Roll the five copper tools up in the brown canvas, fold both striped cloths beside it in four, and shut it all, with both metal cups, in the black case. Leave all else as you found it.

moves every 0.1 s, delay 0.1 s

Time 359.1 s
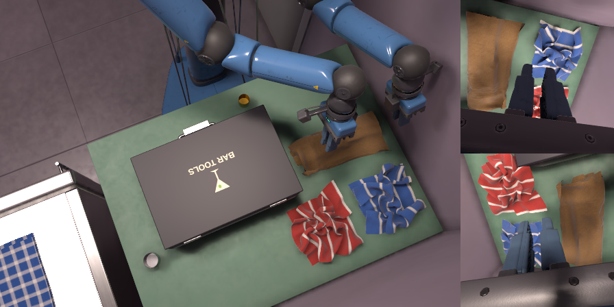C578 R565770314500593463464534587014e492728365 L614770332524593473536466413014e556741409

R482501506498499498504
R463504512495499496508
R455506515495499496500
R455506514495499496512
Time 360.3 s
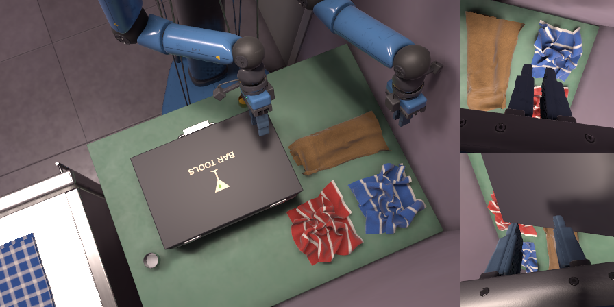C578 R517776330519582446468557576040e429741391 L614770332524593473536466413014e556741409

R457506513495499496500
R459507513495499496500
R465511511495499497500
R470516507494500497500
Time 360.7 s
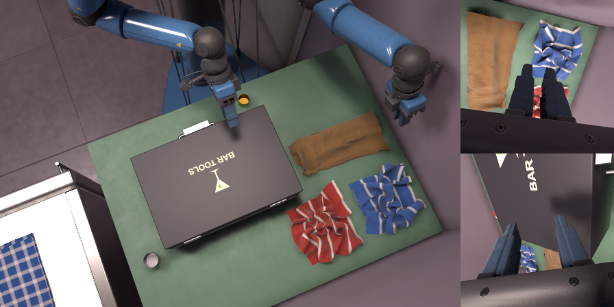C578 R498779336525577440471564571044e406733398 L614770332524593473536466413014e556741409

R472519506494500498500
R473519506495500498500
R474519506495500498500
R473518506495500498500
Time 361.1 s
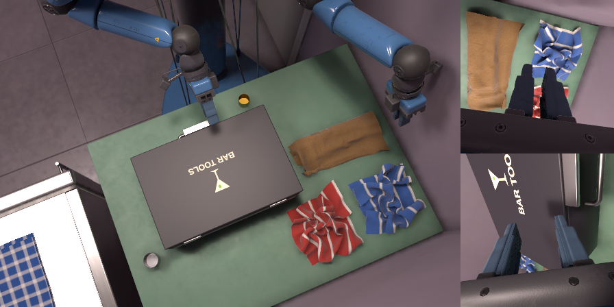C578 R486788338527570434473571565044e394726399 L614770332524593473536466413014e556741409

R473518506495500498500
R475517505495500498500
R485510503
R495503501
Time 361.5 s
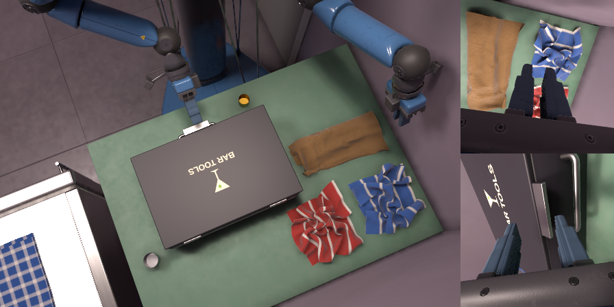C578 R474795341529564429475576559044e387722395 L614769332524593473536466413014e556741409

R500500500500500500500
hold
R501500500
R502504495499500500500
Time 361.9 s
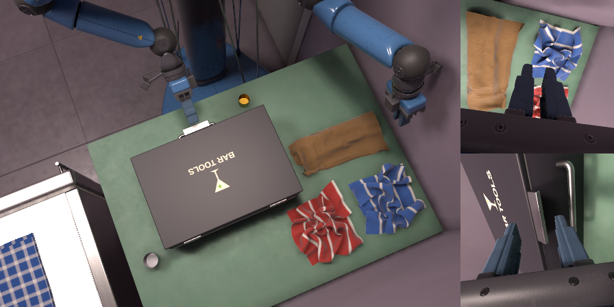C578 R474796341530564429475577559044e387722395 L614770332524593473536466413014e556741409

R504509490
R505510488499500499500
R505510488498500499500
R505510488
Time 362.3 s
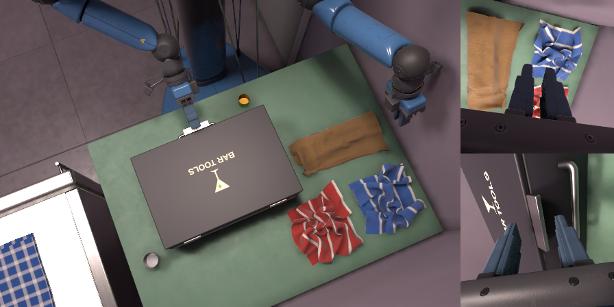C578 R476799336530563428476578558044e395725407 L614769332524593473536466413014e556741409

R505510489499500500500
R503506493
hold
hold
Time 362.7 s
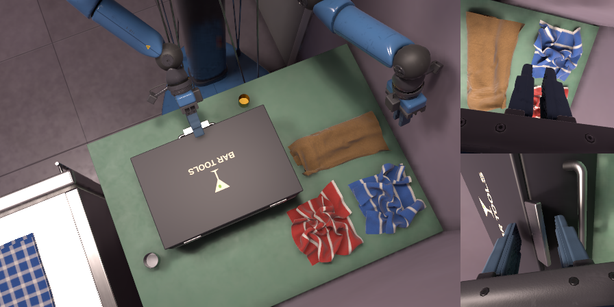C578 R478803333530562427476579557044e400727411 L614770332524593473536466413014e556741409

hold
hold
hold
R500495501
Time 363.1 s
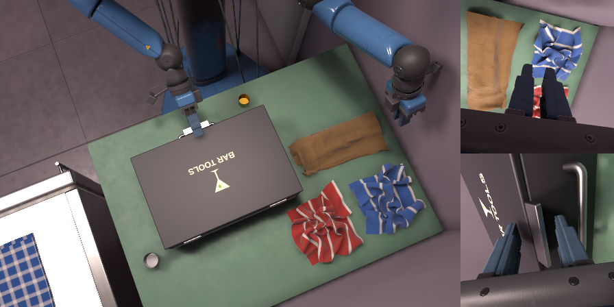C578 R478803333530562427476579557044e400727411 L614769332524593473536466413014e556741409

R500490501
R500487500
R500486499
R500484498
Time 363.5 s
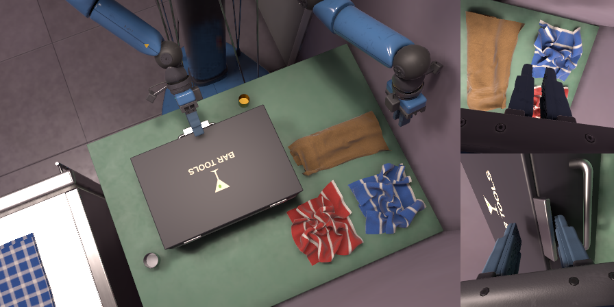C578 R478798333530562427476579557045e398726412 L614770332524593473536466413014e556741409

R501480497
R502478496
R503477495
R503476493
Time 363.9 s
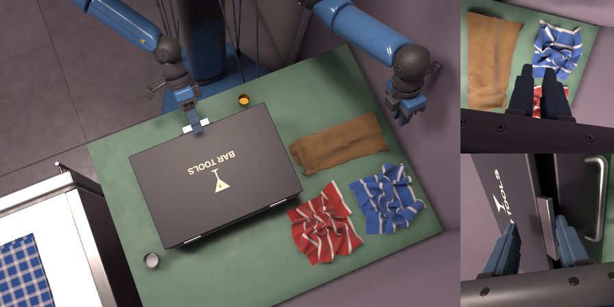C578 R478790332530562428476578557045e398724415 L614769332524593473536466413014e556741409

R504475491
R505475490499500499500
R505474490
R505474489
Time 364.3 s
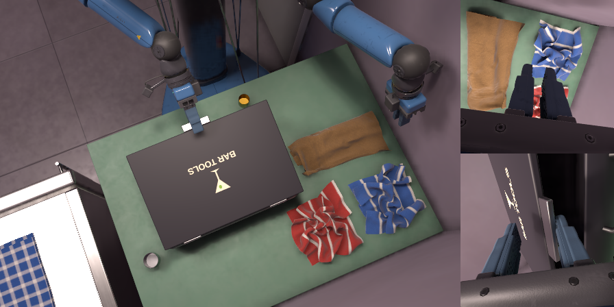C578 R479779329530562427476579557045e400723419 L614769332524593473536466413014e556741409

R506474487
R506474486
R506475485500500500500
R507476484502500501500
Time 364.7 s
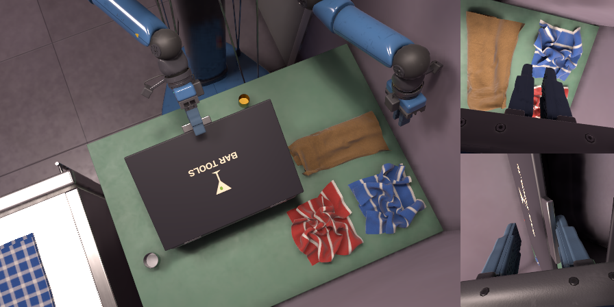C578 R481768324530562428476579557045e407726422 L614769332524593473536466413014e556741409

R507477484502500501500
R507478484502500501500
R508478482503500501500
R508479481503500501500
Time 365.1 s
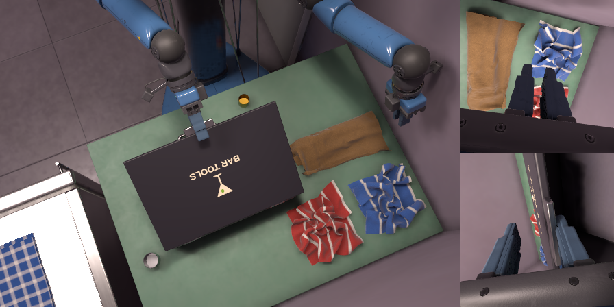C578 R484758318529565430475576560045e417732418 L614769332524593473536466413014e556741409

R507482482503500501500
R505489488
hold
hold
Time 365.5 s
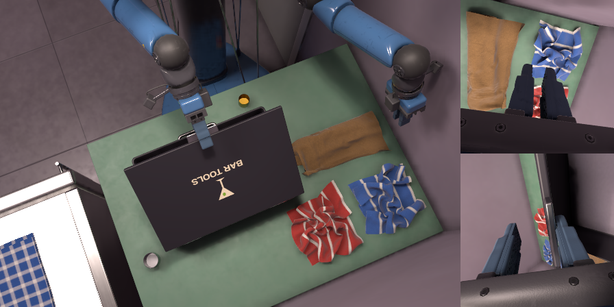C578 R486751312528568432474573563044e423736412 L614769332524593473536466413014e556741409

hold
R504494490501500501500
R508486481503500501500
R510484477503500501500
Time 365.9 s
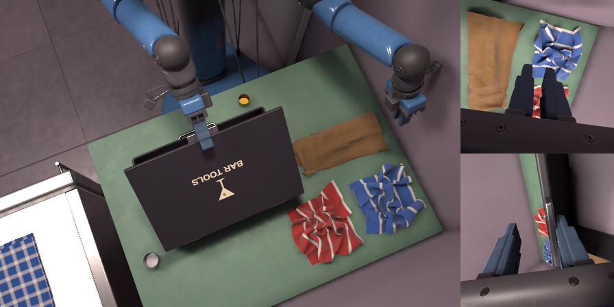C578 R487749310528569433473572564044e429739407 L614769332524593473536466413014e556741409

R510484477503500502500
R509485477503501502500
R509486477503501501500
R510487477503500501500
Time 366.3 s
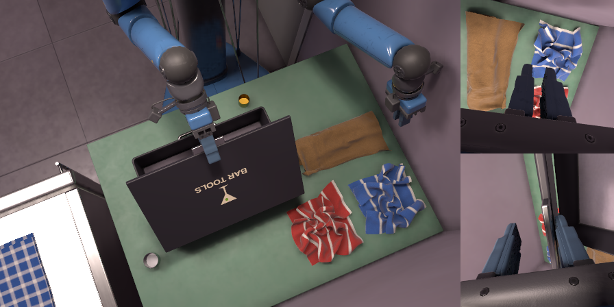C578 R491742300526573437472568567044e440743392 L614770332524593473536466413014e556741409

R510488477503500501500
R510489476504500501500
R510491475504500502500
R510492475504500502500
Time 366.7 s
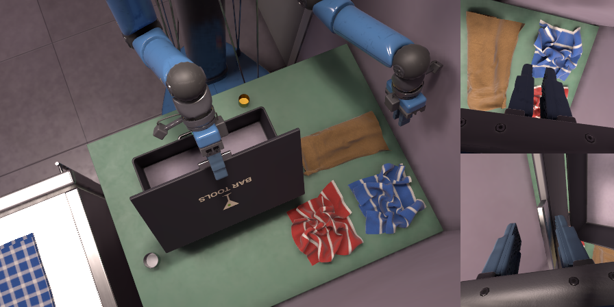C578 R495737290525577441470564571044e450742375 L614769332524593473536466413014e556741409

R510493475504500502500
R510494475503500501500
R510495476503500501500
R510496478503500501500
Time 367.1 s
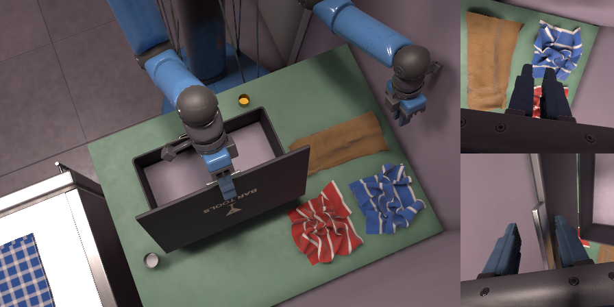C578 R500735279523581446469559575044e458739361 L614770332524593473536466413014e556741409

R509497479503500501500
R508498480503500501500
R508498480503500502500
R508499481503500502500
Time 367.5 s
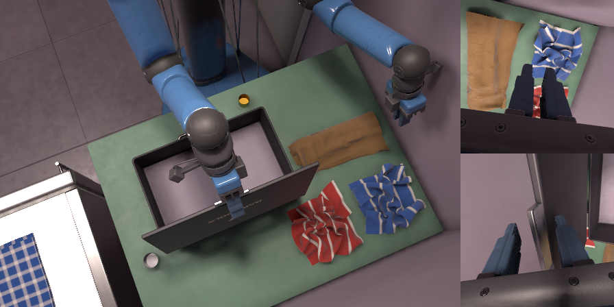C578 R504734269521584450468554578044e463735351 L614770332524593473536466413014e556741409

R508500482502500501500
R507501483502500501500
R507501484503500501500
R507501484
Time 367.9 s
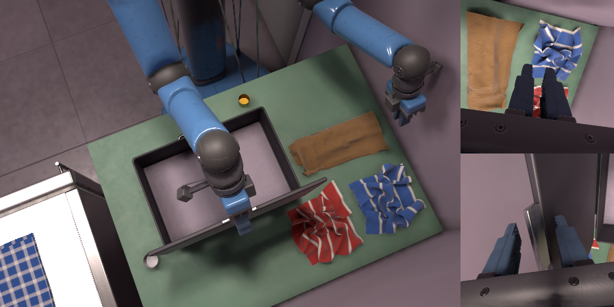C578 R507734261519587454466550580044e466730344 L614770332524593473536466413014e556741409

R506502485502500501500
R505502487502500501500
R505502488
R504502490501500500500
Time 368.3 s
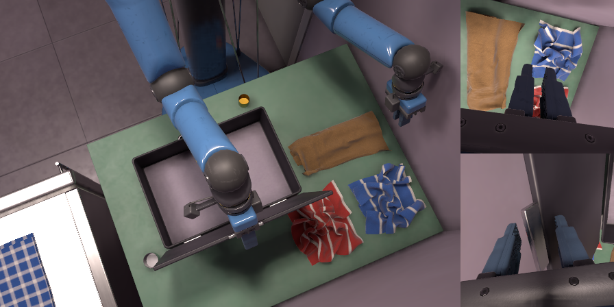C578 R510735255518588457466547581044e469727339 L614770332524593473536466413014e556741409

R502501494
R501500497
R500500499500500500500
hold
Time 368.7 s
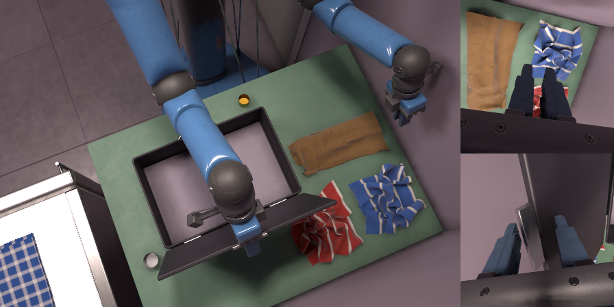C578 R511736252518589458466546582044e469726337 L614770332524593473536466413014e556741409

hold
R498488505
R496477510
R496474511
